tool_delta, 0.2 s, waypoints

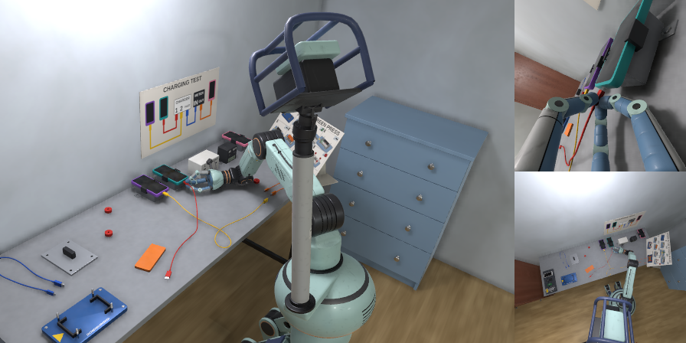R -176 1030 1562, -93 7 -36, 7 100 2, 1, tips 0 -12 145, 3 5 143, -6 5 145. Base. Camera 1072, 6 51 86, 99 -11 0

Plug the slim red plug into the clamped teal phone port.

R506501500500503500519t500522486i479485480m526483477 B500500500
